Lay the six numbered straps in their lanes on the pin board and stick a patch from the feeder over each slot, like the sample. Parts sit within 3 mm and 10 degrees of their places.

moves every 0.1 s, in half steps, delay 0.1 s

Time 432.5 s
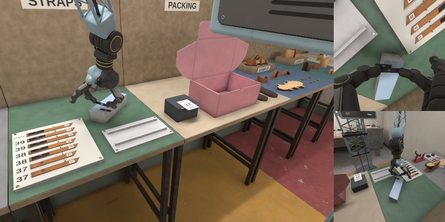C528 R438599437478596517403476508040t500468658i530606670m500531660r470606670e458438360

R461484406513474515500
R457490400511476513500
R457496398508476508500e495516390
R459502400504476502500e501510406
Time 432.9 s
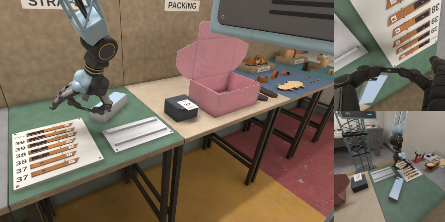C528 R429596417466592520406468488040t500468658i530606670m500531660r470606670e455439337

R457508400500476498500e504502424
R457512400498476494500
R459516402496476490500
R462522410497476484500
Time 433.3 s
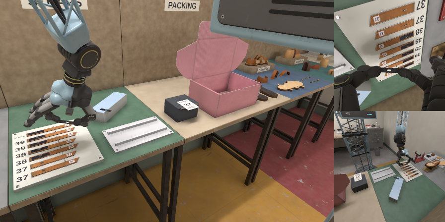C528 R419598392466593513409471469040t500468658i530606670m500531660r470606670e456439318

R466526420495478480500e503474524
R469526434495480480500e501484528
R474522451495482480500e498510502
R482524459495484480500e498534468
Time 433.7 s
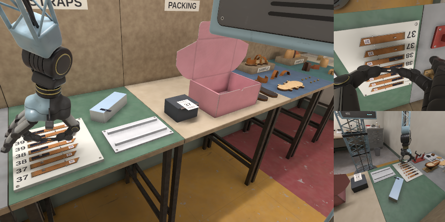C528 R413603379477597507411482458040t500468658i530606670m500531660r470606670e456436321

R484530463495484478500e496558456
R484536467493482474500
R489540477495484476500
R495538488497488482500
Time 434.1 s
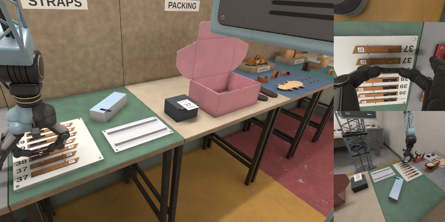C528 R410611370495600501416496446040t500468658i530606670m500531660r470606670e455451312

R498528494
R500512498498498498500
hold
hold
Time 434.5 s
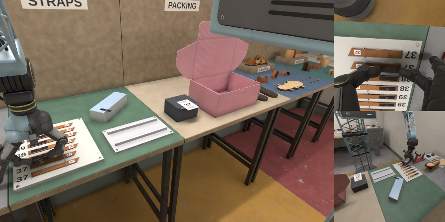C528 R409615370499600499418499443040t500468658i530606670m500531660r470606670e455457312

hold
R502502500
R502506500500502500500
R502510500
R500510500
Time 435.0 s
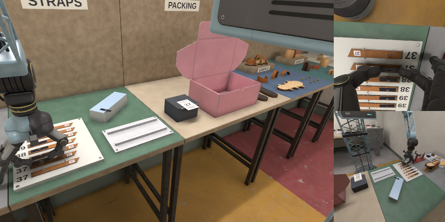C528 R410616369499600499417499444040t500468658i530606670m500531660r470606670e455458312

R500508500
R500506500
R500504500
hold
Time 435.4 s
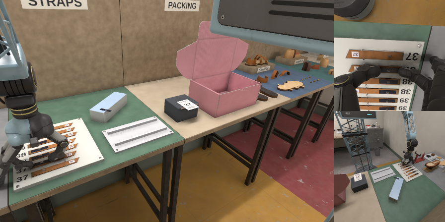C528 R410618369499600499417499444040t500468658i530606670m500531660r470606670e455459312

hold
Ri500500501
R500498500t500501500i500505498m500498499r500504497
R500496500t500497501i500511493m500502501r500513492
R500494502t500495501i500515489m500505502r500515489
Rt500494501i500513490r500514490
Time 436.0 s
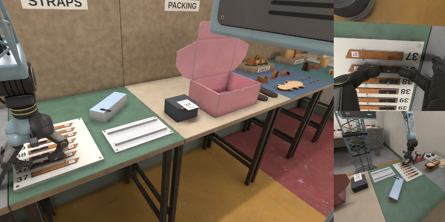C528 R410617369499600499417499444041t500467658i530613667m500531660r470614665e455459312

R502496500t500495501i500510492
R502496500t500497502r500505496
R500494500r500505496
hold
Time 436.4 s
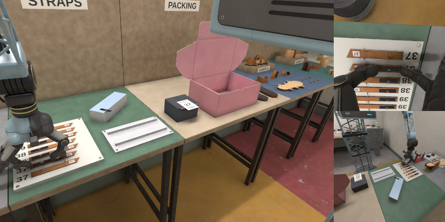C528 R410617369499600499417499444051t500462660i530624657m500536662r470622659e455458312

hold
Rr500502498
hold
Rt500503497m500498498r500502498
R500502500t500506497m500495498
R500504502502498498500t500509497m500492498
R502504502t500508499m500496499
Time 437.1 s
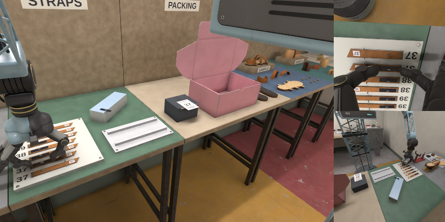C528 R410617369499600499417499444045t500465658i530625657m500533660r470622659e455458312

R500504500t500506500m500495500
R500504498t500503500m500499500r500502498
R500506500t500503499i500497503m500497499r500499500
R500508500t500501500i500500499m500498500r500503498
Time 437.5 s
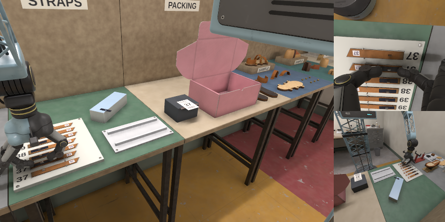C528 R410618370500600500418500443034t500471658i530625657m500528660r470622660e455459311

R502512500t500499500i500499500r500503497
R502514500t500500499i500497502m500497500r500502498
R502516500i500494505m500497500r500497502
R502516500r500496503
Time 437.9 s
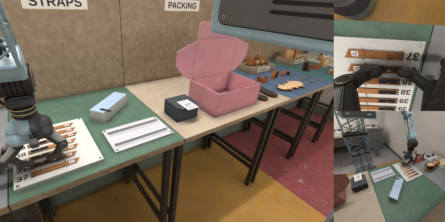C528 R409618370500600500418500443031t500472656i530623658m500526658r470620661e455460311

Rt500500501i500493505r500497502
R504514500t500500502i500492506m500499502
hold
R504510500500502500500t500500502i500495504r500505496
